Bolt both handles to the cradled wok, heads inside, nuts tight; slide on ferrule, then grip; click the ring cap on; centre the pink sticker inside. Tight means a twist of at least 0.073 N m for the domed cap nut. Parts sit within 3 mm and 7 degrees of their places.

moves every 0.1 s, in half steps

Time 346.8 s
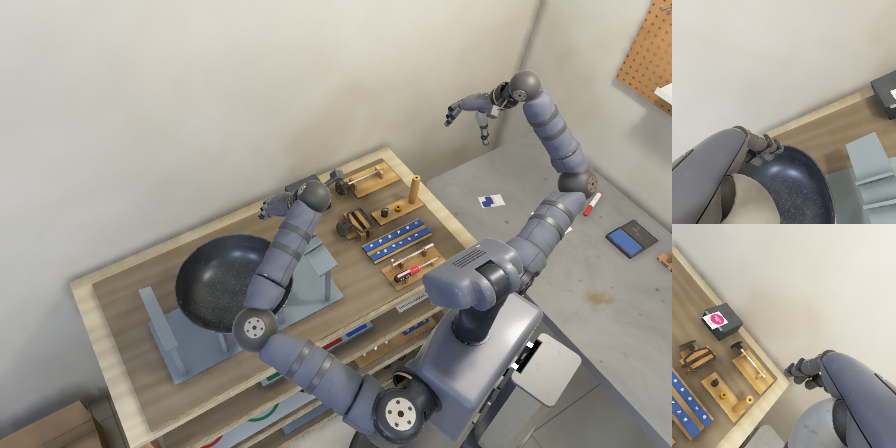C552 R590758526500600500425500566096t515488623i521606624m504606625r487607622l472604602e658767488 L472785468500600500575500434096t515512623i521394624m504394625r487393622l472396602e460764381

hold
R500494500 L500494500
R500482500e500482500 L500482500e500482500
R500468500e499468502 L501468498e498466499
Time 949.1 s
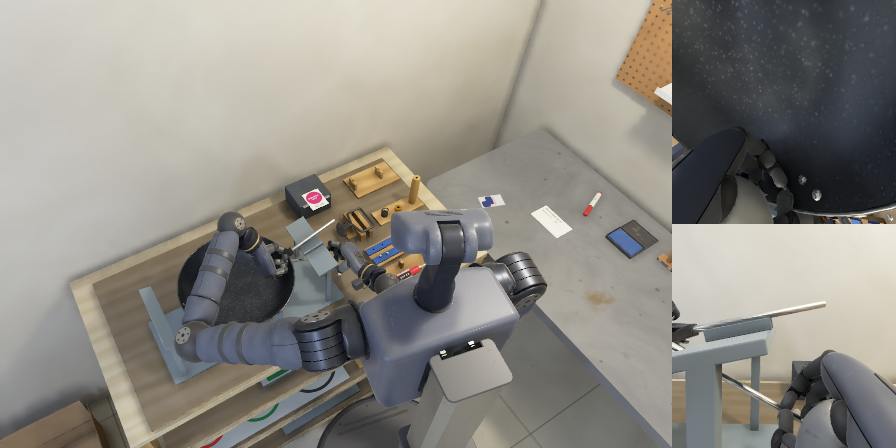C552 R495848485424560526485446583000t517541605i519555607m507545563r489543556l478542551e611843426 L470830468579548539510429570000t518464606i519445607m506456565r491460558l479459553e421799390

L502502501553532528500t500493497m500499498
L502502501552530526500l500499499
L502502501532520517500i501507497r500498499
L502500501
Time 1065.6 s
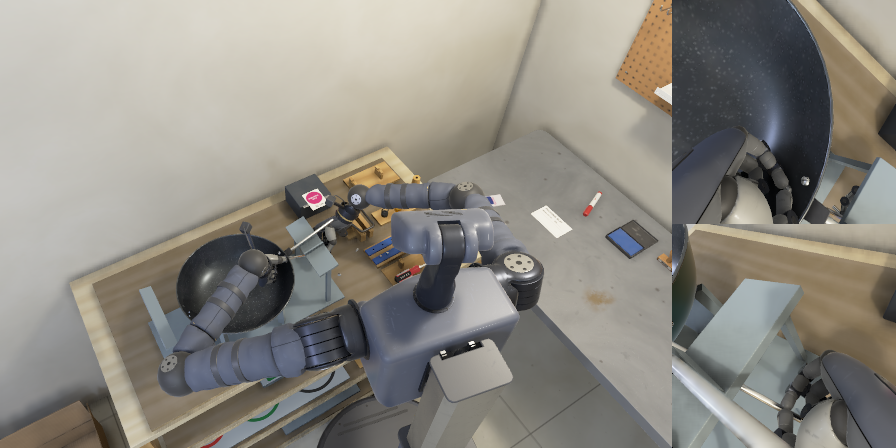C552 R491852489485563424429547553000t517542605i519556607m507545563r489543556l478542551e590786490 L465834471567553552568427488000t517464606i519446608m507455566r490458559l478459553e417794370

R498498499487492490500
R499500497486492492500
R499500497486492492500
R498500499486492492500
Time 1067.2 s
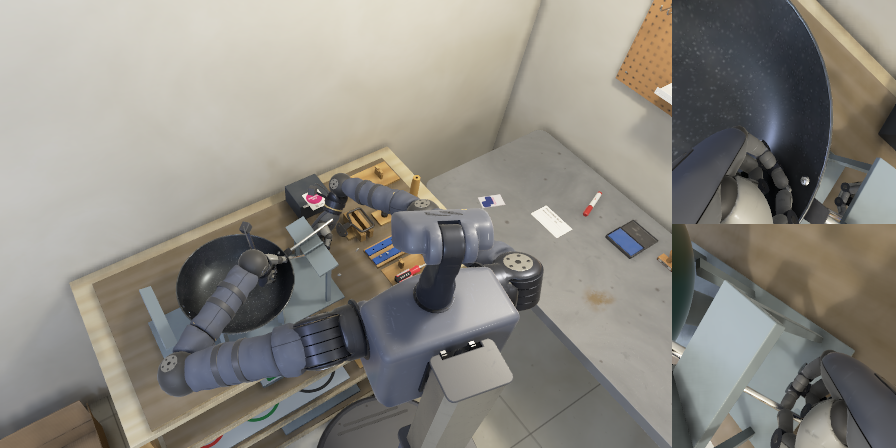C552 R492851489511540409434572523000t518542605i519556607m507545563r489543556l478542551e560790478 L465834471567553552568427488000t517464605i519446608m507455566r490458559l478459553e417794370

hold
Lt500500501i501503498
R501500498 L502500501504500502500t500500501i500501499
L500498500515508511500t500501500i500499500
L497498497527516519500t500503500i500498500
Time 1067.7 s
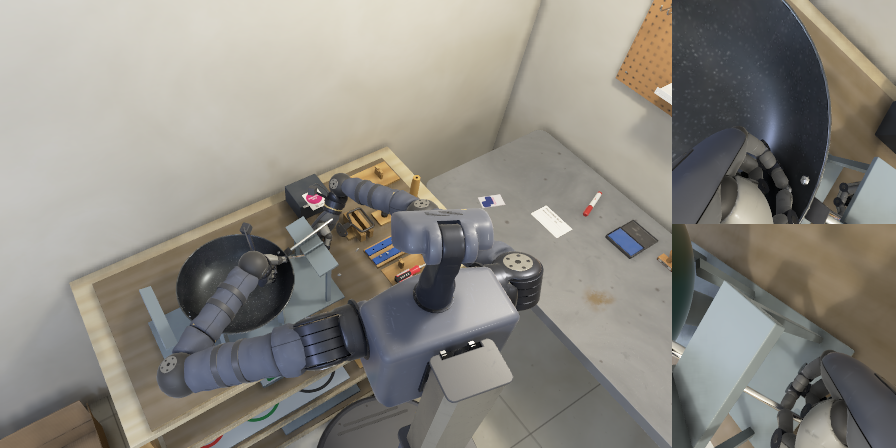C552 R492851489511540409434572523000t518542605i519556607m507545563r489543556l478542551e560790478 L464833471566553553570430483000t518463606i519445608m507455566r490458559l478459553e417793368

L495498496529518519500t500504501i500497500
L495496496523516517500
L497496497515508511500t499502499
Li499498500
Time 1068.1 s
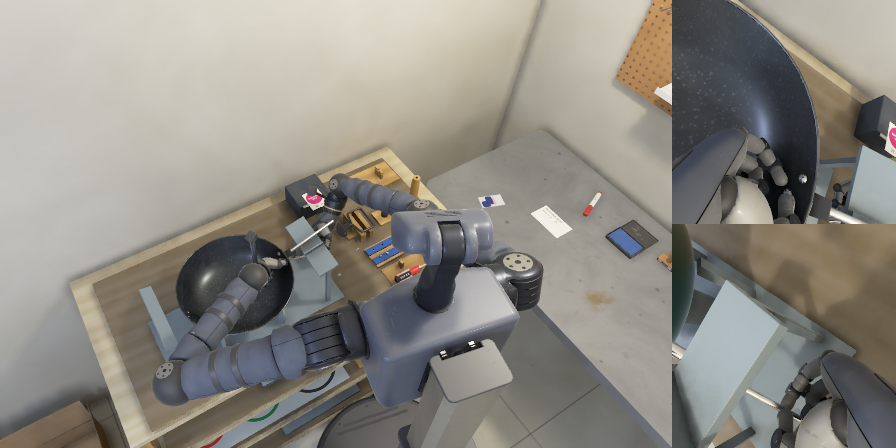C552 R492851488511539409434572523000t518542605i519556607m507545563r489543556l478542551e560790478 L464833471566552554574443464003t518467606i519443608m507455566r490458559l478459553e417790363

Lt499499500i499497500m500501504r500500502l500501502
L499500502500500500500t500499501m500501505l500501504
Lm500501505
Lm500501503r500500502l501501504
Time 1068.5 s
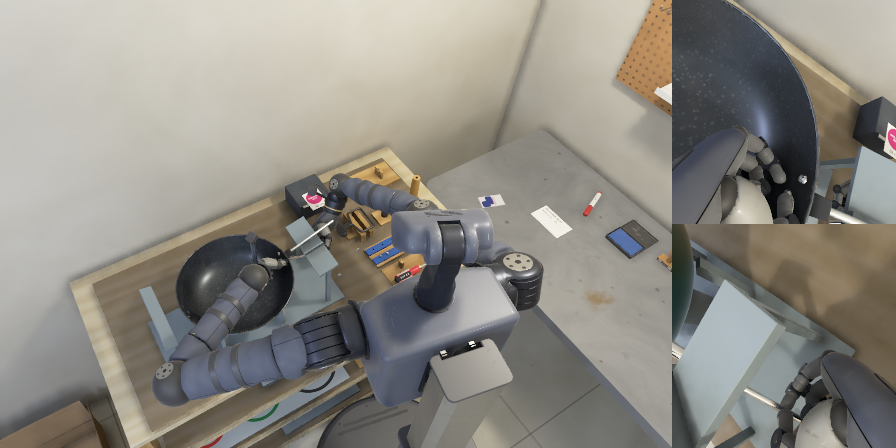C552 R492851489511539409434572523000t518542605i519556607m507545563r489543556l478542551e560790478 L463833471566552555574444464003t517467606i518440608m507457571r490458561l478460557e417790363

L501500498m499500502
L499498497499504502500m499500502r500500502
L496498494501506503500r500500502
L493496490502508505500m500499502r500500502
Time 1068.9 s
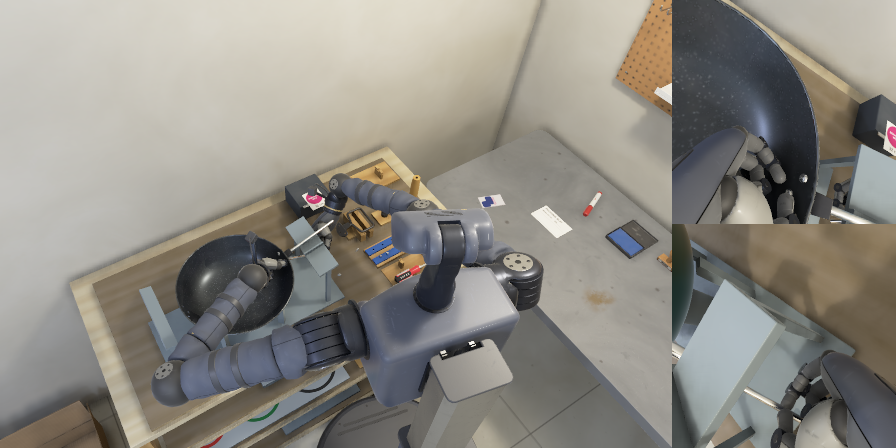C552 R492851489511539409434572523000t518542605i519556607m507545563r489543556l478542551e560790478 L463833470567552553574444462003t517467606i518439608m506457573r490458563l479461559e416789362

L492496490502512505500
L495496491502510505500r500501501
L496496494502508505500r500501501
hold
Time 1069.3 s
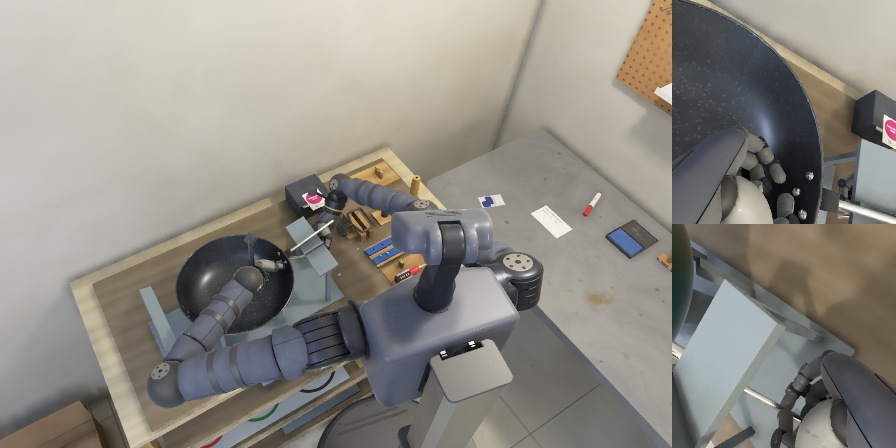C552 R492851488511539409434572523000t518542605i519556607m507545563r489543556l478542551e560790478 L462832468568554549573448456004t517467606i518439608m506456574r490459565l479461559e416785360

L498500499r500501501
hold
hold
R500500500507504503500 L503500499494494495500
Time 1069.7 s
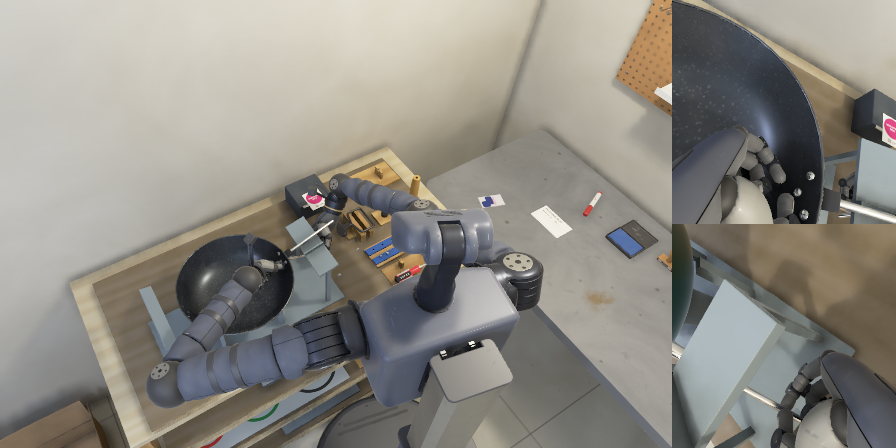C552 R492851488511539409434572523000t518542605i519556607m507545563r489543556l478542551e560790478 L462832468568554549573448456004t517467606i518439608m506456574r490460566l479461559e416784360

R500500500514510508500 L503500499489490491500
R504498502517512512500 L504498502487490490500e499502513
R504496502518512515500 L503500503487488490500
R500498500518512515500 L502502501487488490500
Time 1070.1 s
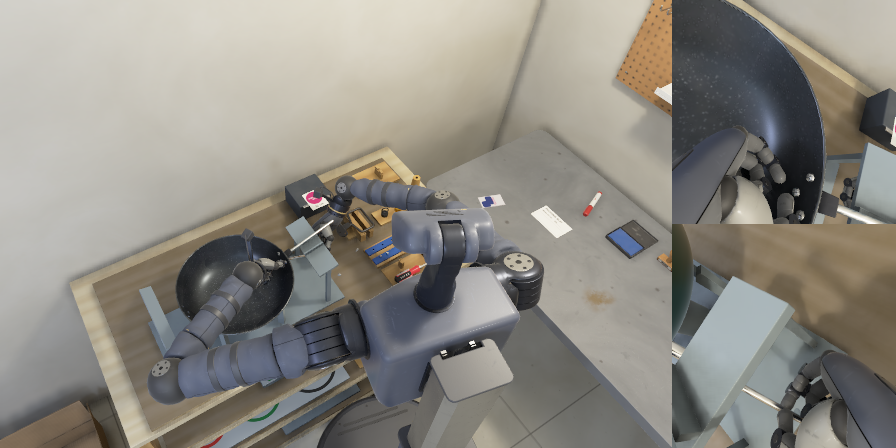C552 R492851489501550414431563536000t518542605i519556607m507545563r489543556l478542551e576789485 L462832468568554549572439467004t517467606i518439608m506456574r490460566l479461559e415785362

R499498497518512513500 L500502500487488490500
R501498498525518518500 L499500502480482482500
R504500500539526526500 L503500503465470471500
R504500500543530530500 L507500503456464467500
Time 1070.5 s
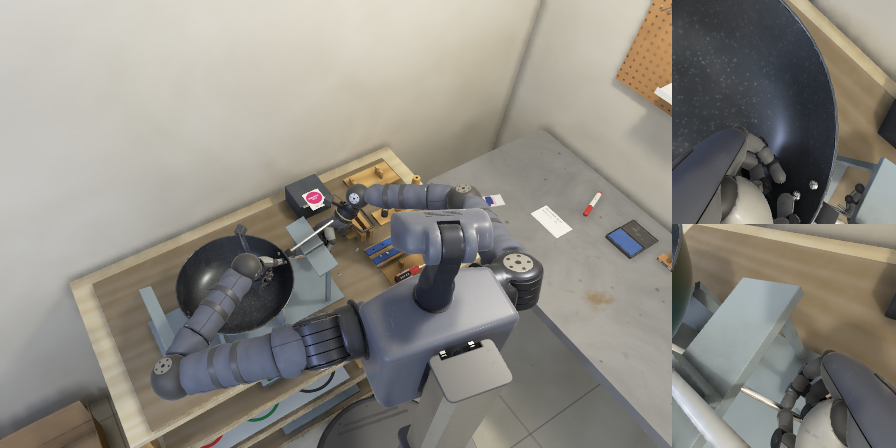C552 R491852489482566427430544557000t518542605i519556607m507545563r489543556l478542551e592786490 L462832469568552551566425489004t517467606i518439608m506456574r490460566l479461559e416789367

R502496496534524526500 L507500503463472475500
R498496495524516520500 L502500501473482481500
R497498497519514515500 L500502500477484483500
R498500495519512515500 L500502500477486483500
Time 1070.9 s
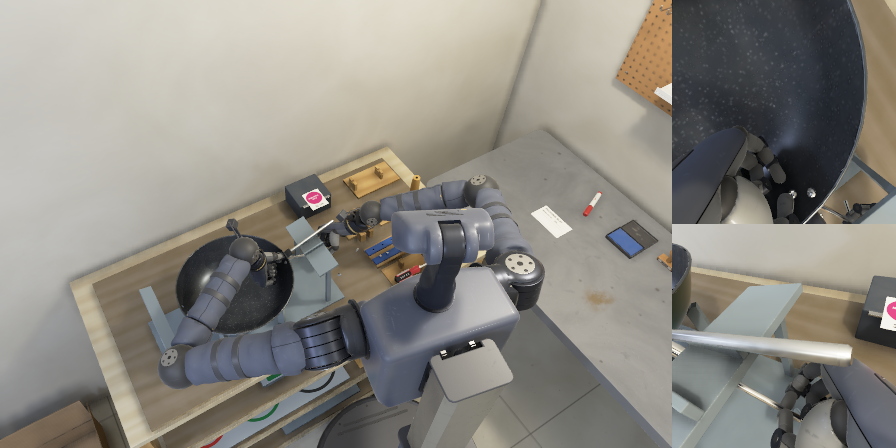C552 R491852490462576447435519573000t518542605i519556607m507545563r489543556l478542551e600780492 L463833469568553550551416518004t517467606i518439608m506456574r490460566l479461559e417793374

R499498493519512515500 L502500501479486484500
R498498495522514519500 L504498502475484482500
R499498497528518521500 L504500502471482481500
R498500499531522523500 L504500502470480480500
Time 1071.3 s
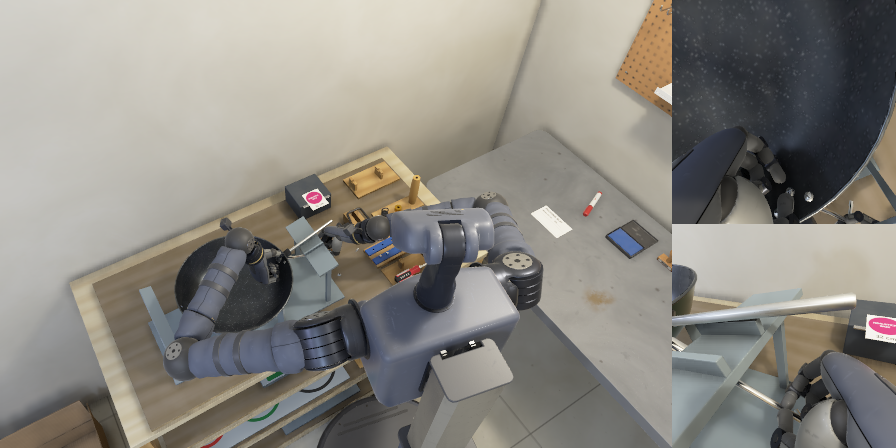C552 R491852489447577465441497581000t518542605i519556607m507545563r489543556l478542551e609796486 L464833470570553549536416540004t517467606i518439608m506456574r490460566l479461559e418796380

R500500500533524524500 L502500501470480480500
R498500499535524525500 L502502501475484482500
R498500499538526528500e511614398 L504502502483490488500
R499500497540528529500 L504502502489492491500
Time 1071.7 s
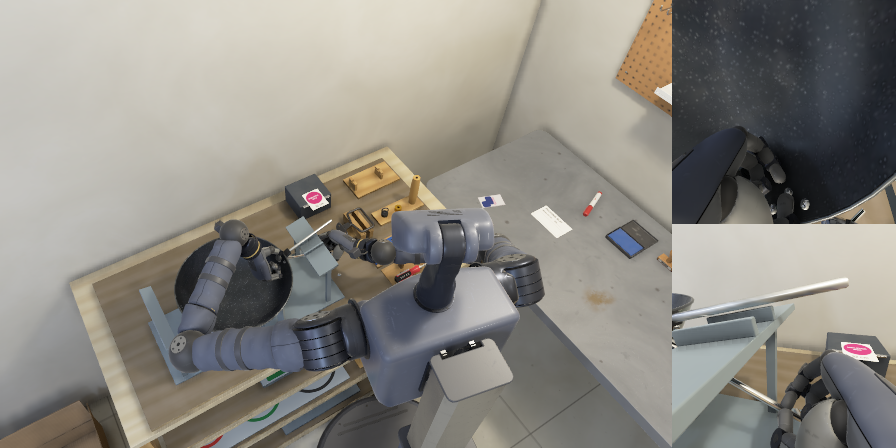C552 R490852491430571495459466585000t518542605i519556607m507545563r489543556l478542551e614820468 L464833470571553547520421558004t517467606i518439608m506456574r490460566l479461559e420798385

R501500498536526527500 L504502502493494492500
R499502497533524524500e480580384 L504502500494496495500
R499504497531524523500 L504502500494496495500
R499504497527520519500e473542420 L505502502494496495500
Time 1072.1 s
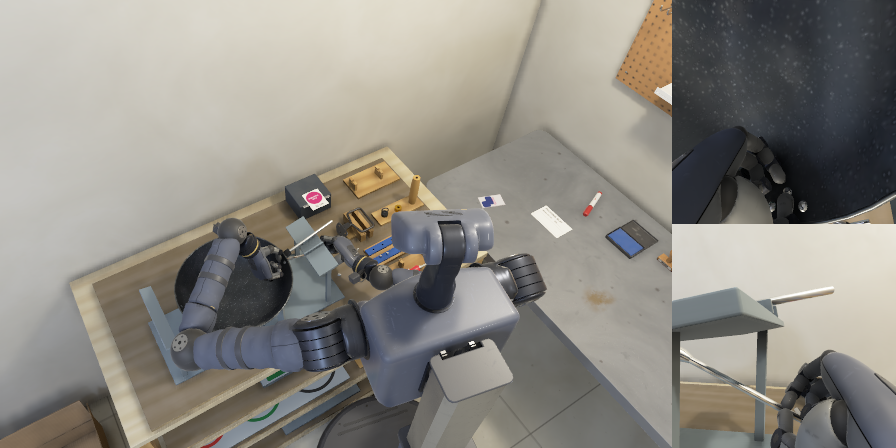C552 R490851492420554524482439577000t518542605i519556607m507545563r489543556l478542551e611838444 L465833470571552547513424564003t517467606i518440607m506456574r490460566l479461559e420798386

R499504497515512511500 Lt501500500i500499501
hold
hold
hold
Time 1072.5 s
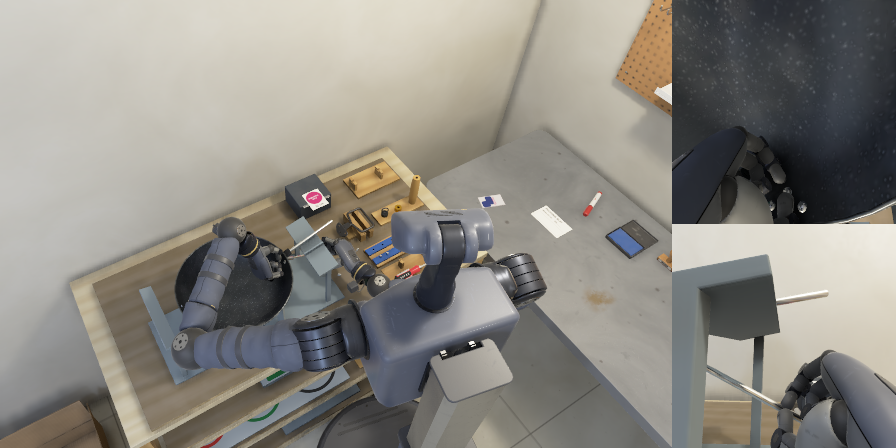C552 R490851492418548531489433574000t518542605i519556607m507545563r489543556l478542551e609840440 L465833470571552547512425565003t518466606i519440607m506456574r490460566l479461559e421799387

Lt500499501i499500502
Lt500496500i500504501
Lt500501500
L504502502t500501500i500505500
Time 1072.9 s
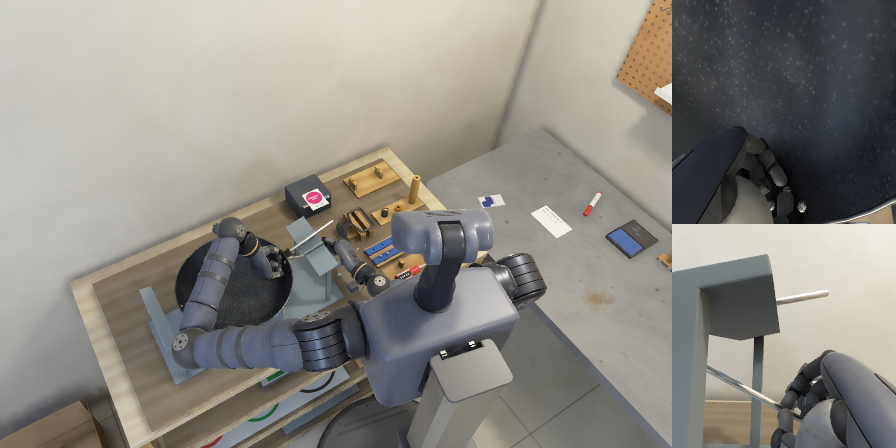C552 R490851492418548531489433574000t518542605i519556607m507545563r489543556l478542551e609840440 L465833470571552547512425565001t517466606i519444607m506456574r490460566l479461559e421799387

Li500505500
hold
Lt501500500i500499500
Lt500497499i500501499m500500498r500500499l500500499
Lt500496499m500500497r500500497l500500497
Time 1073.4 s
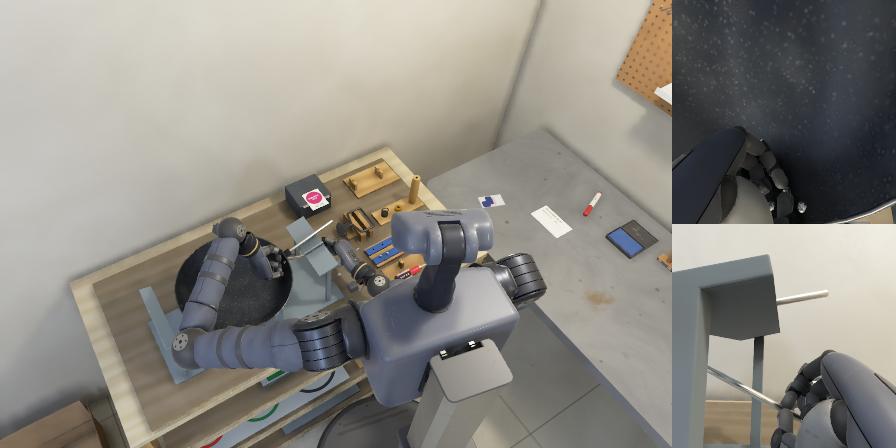C552 R490851492418548531489433574000t518542605i519556607m507545563r489543556l478542551e609840440 L465833470571552547512425565000t518466606i519446607m506456574r490460566l479461559e421799387

Li500503499m500500497
Lm500500497r500500497
Lm500500497r500500497l501499498
Lm500500497l501499498
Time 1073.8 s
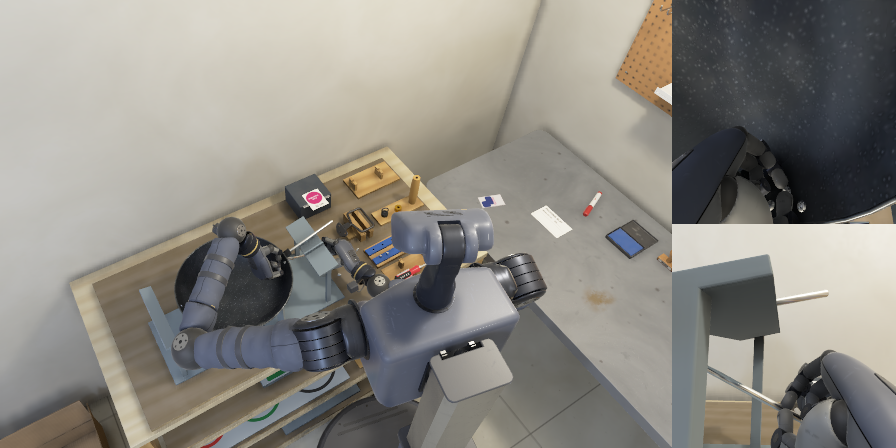C552 R490851492418548531489433574000t518542605i519556607m507545563r489543556l478542551e609840440 L465833470571552547512425565000t517465606i519446607m506456570r490460562l479461556e421799387

hold
Lm500500497r500499498l500499498
L503502499502502501500
R499500502496500498500 L503502499520514514500
R497500501492498494500 L502504501544530533500t501497499r500499499
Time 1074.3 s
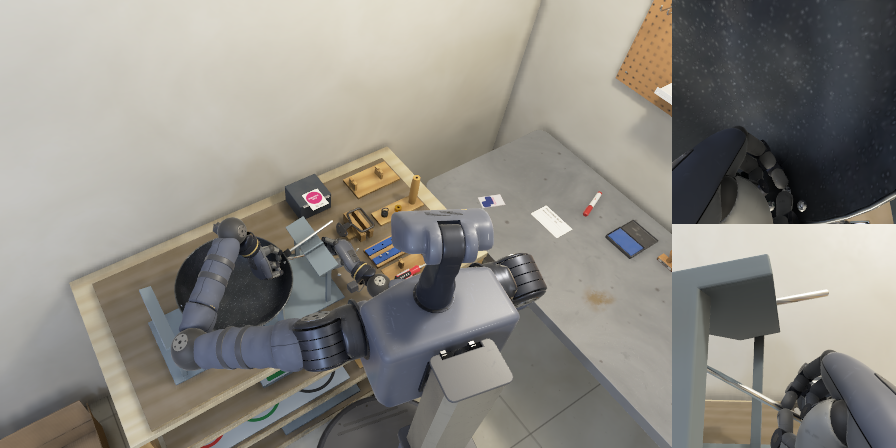C552 R490851492418549530488434574000t518542605i519556607m507545563r489543556l478542551e609840440 L465833470571552547517422560000t517465606i519446607m506456566r490459559l479459553e420798386

R498500499490496493500 L500504500562540543500
R498500499490494493500 L501504498566542547500e484474438
R498498499488494492500 L503504499566544547500
R497498501489494491500 L502502501565544547500
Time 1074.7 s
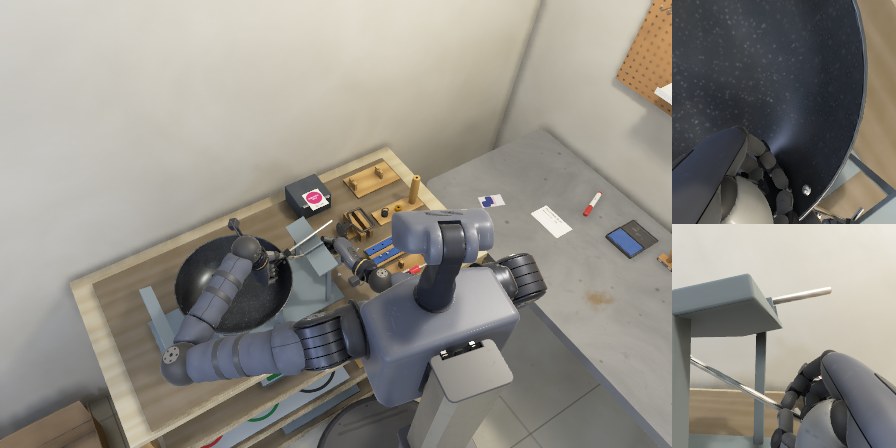C552 R490851491420555523482440578000t518542605i519556607m507545563r489543556l478542551e611837444 L464834471568553551556418511000t518465605i519446607m506456566r490459559l479459553e417793374

R496500500485492489500 L503502499547530532500
R496500500480488486500 L504500500522514514500
R498498499477484483500 L504500500
R498498499475484482500
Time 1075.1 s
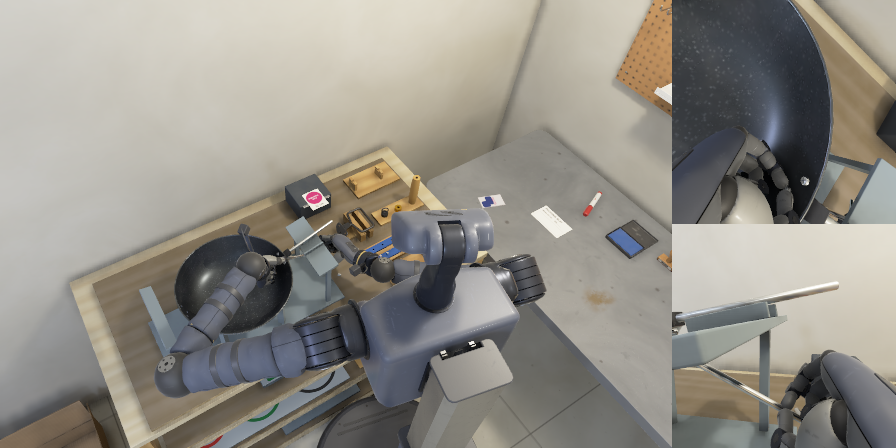C552 R490852491424564509470453583000t518542605i519556607m507545563r489543556l478542551e614830457 L464834471567552553567427486000t518464605i519446607m506456566r490459559l479459553e417791368

R496498498475486482500
R496498498475484482500
R498498499482488485500
hold
